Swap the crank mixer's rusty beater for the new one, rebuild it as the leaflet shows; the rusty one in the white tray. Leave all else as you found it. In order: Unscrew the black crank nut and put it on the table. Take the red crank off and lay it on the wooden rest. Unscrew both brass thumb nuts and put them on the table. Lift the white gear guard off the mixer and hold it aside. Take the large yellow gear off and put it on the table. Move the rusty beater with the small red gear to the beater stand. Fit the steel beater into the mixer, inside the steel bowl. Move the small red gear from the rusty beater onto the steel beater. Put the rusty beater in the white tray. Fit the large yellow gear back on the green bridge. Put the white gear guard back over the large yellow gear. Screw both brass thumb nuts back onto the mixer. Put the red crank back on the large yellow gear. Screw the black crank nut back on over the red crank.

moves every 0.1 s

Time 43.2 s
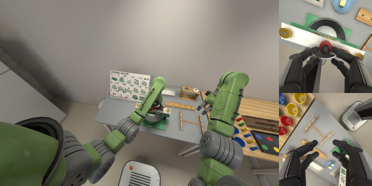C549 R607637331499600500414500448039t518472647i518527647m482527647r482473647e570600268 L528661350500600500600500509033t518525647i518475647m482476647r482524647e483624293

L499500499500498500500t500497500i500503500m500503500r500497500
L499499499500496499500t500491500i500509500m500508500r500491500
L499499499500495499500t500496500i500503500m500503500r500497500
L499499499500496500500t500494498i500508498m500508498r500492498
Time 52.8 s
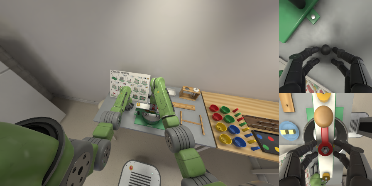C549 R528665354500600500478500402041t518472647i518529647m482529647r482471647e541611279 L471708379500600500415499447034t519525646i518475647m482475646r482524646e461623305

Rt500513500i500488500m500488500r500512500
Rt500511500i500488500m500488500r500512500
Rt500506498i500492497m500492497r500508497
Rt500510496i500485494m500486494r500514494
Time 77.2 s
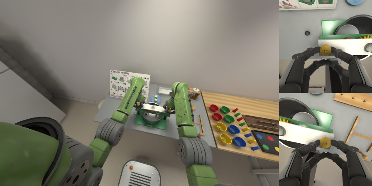C549 R559665344500600500600500504022t519481646i518519646m482507642r482495642e553611267 L496665358500600500596500473022t519519646i518481647m482495641r482507642e467611287

R499499499500504500500t500499500i500501500m500501500r500499500 L500499500500504500500t500501500i500499500m500499500r500501500
R499499499500504500500t500499500i500501500m500501500r500499500 L499499500501504500500t500501500i500499500m500499500r500501500
R499499499500504499500t500498500i500501500m500502500r500498500 L499498499501504500500t500502500i500499500m500498500r500502500
R499498499501504499500t500498500i500502500m500502500r500498500 L499498499500505500500t500502500i500499500m500498500r500502500
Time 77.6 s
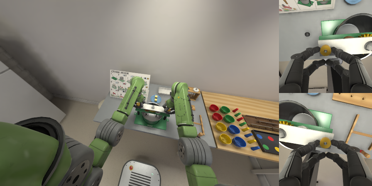C549 R558665344500600500600500498027t519479647i518521647m482508642r482493642e552612267 L496665358500600500595500468027t519521646i518478647m482493642r482509642e467611286

R499498499501507500500t500494500i500505500m500508502r500492502 L499499499500508500500t500505500i500495500m500491502r500508502
R496499499500525500500i500506500m500513503r500486503 L496499500500525500500t500505500i500494499m500486503r500513503
R493499500500544500500t500497500i500504500m500513504r500485504 L494499502500544500500i500496500m500485504r500513504
R492499502500552500500m500510503r500488503 L494499505500552500500t500501500i500499500m500488503r500510503
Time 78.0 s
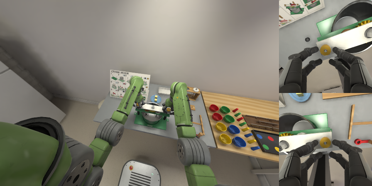C549 R556664344500600500592500462037t519473647i518527647m482519645r482481645e552614268 L495665359500600500576500435037t519526646i518473646m482481644r482520645e467612287

R494499504500554500500m500506502 L495499506500554500500
R495499506500554500500m500504501r500496501 L496499507500554500500m500496501r500503500
R495500506500554500500 L497499507500554500500r500502500
R497500506500554500500 L500500506500554500500
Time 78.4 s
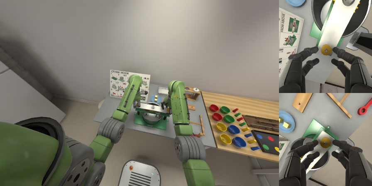C549 R554664347500600500535500406037t519473647i518527647m482526647r482474647e551617271 L493664362500600500504500400037t519526646i518473647m482474646r482525646e467615290

R499499507501554500500 L501500506500554500500
R501499507501554500500 L503499506500554500500
R502499506500554500500 L505499506500554500500
R504499506500554500500 L506499505500554500500
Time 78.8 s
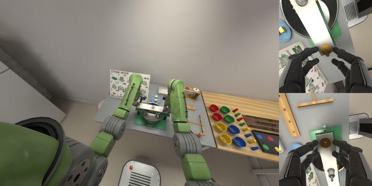C549 R554664350500600500454500411037t519473647i518527647m482526647r482474647e551621275 L494665365500600499429499429037t519526646i518473647m482474646r482526646e468617294

R505499505500553500500 L507499503501554500500
R507499503500554500500 L508499501501554500500
R507499502500554500500 L508499499500554500500
R507499501500553500500 L508499498500553500500
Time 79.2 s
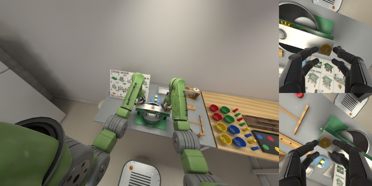C549 R557664352500600500404500472037t519473647i518527647m482526647r482474647e553624278 L498665366500600500400500504037t519526646i518473647m482474646r482526646e470620296

R508499499500554500500e504503503 L507499497500554500500
R508499497500554500500 L507499495500554500500
R508499496500554500500e503499498 L506499493500554500500
R507499495500554500500e503496496 L505499492500554500500
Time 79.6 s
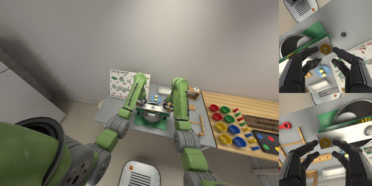C549 R560664352500600500414500552037t519473647i518527647m482526647r482474647e554624278 L501664364500600500435500576037t519526646i518473647m482474646r482526646e472623296

R506500493500554500500e502499496 L504499491500554500500e501503497
R504500491500554499500e501503496 L502500491500554500500e500500495
R502498491500554499500e501500494 L500500491500554500500e498498494
R500500490500554500500e500499493 L498499491500554500500e497498493
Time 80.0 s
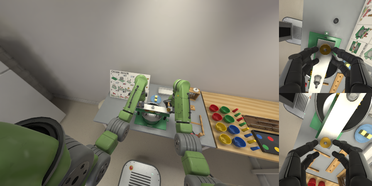C549 R562665349500600500480500598037t519473647i518527647m482526647r482474647e554626275 L502666361500600500512500599037t519526646i518473647m482474646r482526646e472625294

R499499491500554500500e500498493 L496499491500554500500e497498493
R498501491500554500500e499503495 L495500492500554500500e497503494
R497500492501554500500e499508497 L494501493500553500500
R495501492500554500500e498508496 L493501495500554500500
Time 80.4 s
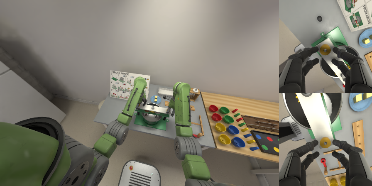C549 R562666345500600500558500581037t519473647i518527647m482526647r482474647e554628272 L500666358500600500581500559037t519526646i518473647m482474646r482526646e470627291

R494499494500550500500e498506498 L493500496500550500500e497506498
R495499496500531500500e499504500 L495499497500531500500e498500499
R498499498500511500500e500502501 L498499498500511500500e500499500
hold
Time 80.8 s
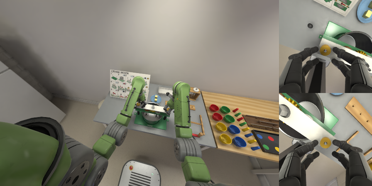C549 R560664344500600500590500544037t519473647i518527647m482526647r482474647e554628271 L498665357500600500599500514037t519526646i518473647m482474646r482526646e469627290

hold
hold
hold
R500500499500498500500t500506500i500494500m500494500r500506500 L500500499500498500500t500495500i500506500m500505500r500495500
R500499499500496500500t500511500i500488500m500489500r500511500 L500499499500496500500t500489500i500511500m500511500r500489500
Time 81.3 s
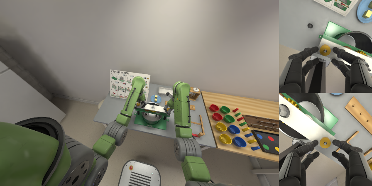C549 R560664344500600500589500545037t519474647i518527647m482526647r482474647e553628271 L498665357500600500599500515037t519526646i518473647m482474646r482526646e469627290

R500499499500496500500t500512500i500488500m500488500r500512500 L500499499500496500500t500489500i500512500m500512500r500489500
R501499499500496500500t500502499i500497499m500497499r500503499 L500499499500496500500t500499500i500503499m500502500r500498500
R501500499500496500500t500507496i500488495m500492496r500508496 L500500499500496500500t500495497i500511495m500507497r500493497
R501500500500493500500t499513493i500480490m500486492r500514492 L501500499500493500500t500488494i500520491m500513493r500486493
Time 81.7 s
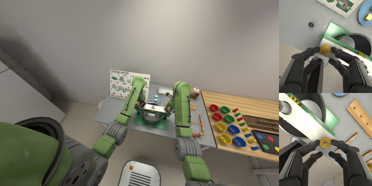C549 R561664344500600500586500550027t519479647i518522648m482516646r482484646e554628272 L498665358500600500598500521026t519521647i518479647m482483646r482517646e470627290

R503499502500475500500t499516493i500477490m500483492r500517492 L504499500500475500500t500485493i500523490m500517491r500482491
R505499504500456500500t500518493i500477490m500486494r500514494 L507499502500456500500t500483494i500524491m500515494r500485494
R505498505501448500500i500478491m500491497r500509497 L507498503500448500500m500509497r500491497
R503498506501446500500t500517494 L506498504501446500500i500524490r500492497
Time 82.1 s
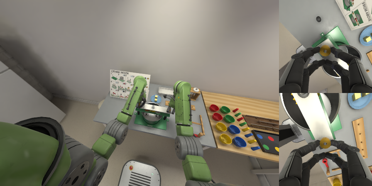C549 R562665346500600500546500589023t519480646i518519646m482506641r482494641e555625272 L500665359500600500571501570023t519519646i518480647m482494642r482506642e471623291

R502498507500446500500 L505499506501446500500i500525490e503494507
R500498507500446500500e501493505 L504499506500445499500e503492507
R498498507501446500500 L503499507500445499500
R496498507500445500500 L501499507501446500500
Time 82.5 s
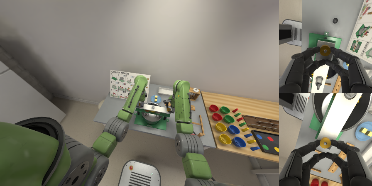C549 R563666349500600500466500594023t519480646i518519646m482506642r482494642e555623275 L502666362500600499496501600023t519519646i518480647m482494642r482506642e471620293

R495499506500446500500 L499498507501446500500
R494499505500446501500 L498499507501446499500
R493498503500446501500 L497499506500446499500
R492498502500446500500 L495499506500446499500
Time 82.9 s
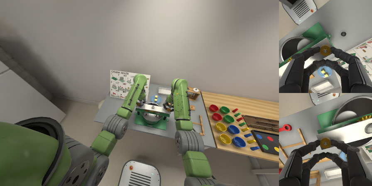C549 R560666352500600500407500538023t519480646i518520646m482506642r482494642e554618277 L500666365499600499424500565023t519519646i518480647m482494642r482506642e471615295

R491499500500447500500 L494499504501445500500
R492499498500446500500 L493498503501445500500
R492499497500446501500 L493498501501446500500
R492499495500447501500e499497499 L492499500500446500500e497495499
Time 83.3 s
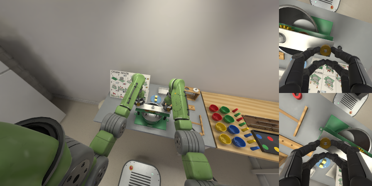C549 R556666352500600500409500458023t519480646i518519646m482506642r482494642e552615276 L497666366499600500401499489023t519520646i518481646m482494642r482506642e469611294

R493499494500446500500 L492499499500445499500
R494499493500446500500 L493498497501445500500
R496499491500446500500 L493499495501446500500i500522491
R498499491500446500500e500498495 L494499494501445500500e497497494
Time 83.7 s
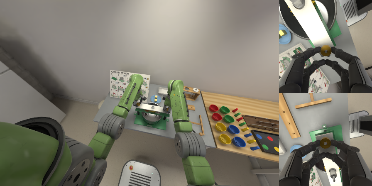C549 R554665350500600500469500405023t519480646i518519646m482506642r482494642e551614273 L494666364500600500440500420022t519520647i518482646m482494642r482506642e467608292

R499499491500446500500e500502498 L496499493500445500500e497502495
R501498491500446500500e500503498 L497499492500446500500e498504495
R503499491500446500500 L499499492500446500500e498505494
R504499491500446500500e501496496 L500499492500445500500e499507495
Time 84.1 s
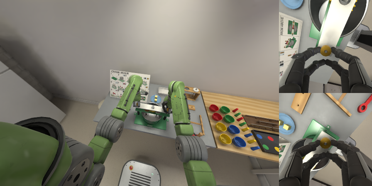C549 R554665346500600500549500413023t519481646i518520646m482506642r482494642e551614269 L493665361500600500519500402022t519520647i518482646m482494642r482506642e467610289

R505499493500446499500 L502499492500446500500e500507495
R507498494500446500500e500496498 L504499492500446500500e501504496
R508498495500446500500e502500500 L505499493500445500500e502502497
R507499497501450500500e501503500 L506499494500450500500e502499499
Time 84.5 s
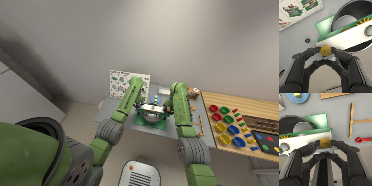C549 R557665344500600500597500476023t519480646i518519646m482506642r482494642e552613267 L495666358500600500585500447022t519520647i518481647m482494642r482506642e467612286

R505499498501468500500 L504499496500469500500
R502498498500489500500 L501499497500489500500
Rt500515494i499481493m500495497r500505497 L500499498
R500499499t500513495i499484494m500497498r500503498
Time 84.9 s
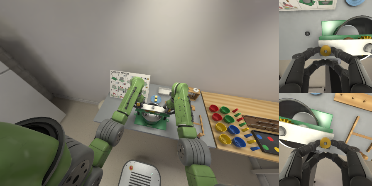C549 R558665343500600500600500504023t519480646i518520646m482506642r482494642e553613266 L496666357500600500596500473022t519519647i518481647m482494642r482506642e467611286

Rt500511496i499486496m500499500r500501500 Lt500485494i501519492m500505497r500495497
Rt500507498i499492498m500501501r500499501 Lt500491497i500512496m500502500r500499500
R500499499500502500500t500502499i500497499 L500499498500502500500t500497499i500504499m500501500
R499499499500503500500t500499500i500500499m500499500r500501500 L499499498500503500500t500501500i500501500m500499500r500499500
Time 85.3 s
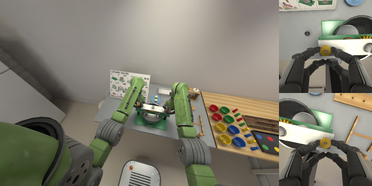C549 R558665343500600500600500503025t519479647i518520647m482507643r482493643e553613267 L496666358500600500596500472024t519520647i518480647m482493643r482507642e467611286

R499499498500504500500i500501499m500500499r500500499 L499499498500504500500t500501500i500499500r500501500
R499499498500504500500t500499500i500501500m500501499r500499499 L499499499500504500500t500502500m500498500
R499498498500504500500t500498500i500502500m500502500r500498500 L499499499500504500500t500502500i500498500m500498500r500502500
R499498499501508500500t500495499i500505500m500509501r500491501 L499498499500508500500t500505500i500495500m500492501r500508501
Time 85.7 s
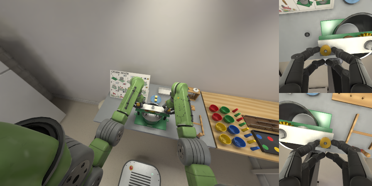C549 R558665343500600500600500498028t519478647i518522646m482508642r482492642e552614267 L496666358500600500594500467028t519522647i518478647m482492643r482508643e467611286

R496498500501525500500t500495500i500507500m500514503r500486503e499500501 L497498501500526500500t500506500i500494500m500486503r500514503
R493499501500543500500t500497500i500504500m500514503r500486503e498501504 L494498503500544500500t500503499i500496499m500486503r500515503e500503504
R492499502500552500500i500501500m500511503r500489503 L493499505501552500500m500489503r500511503
R493499504500554500500i500499500 L495499506500553500500t500499500r500507502
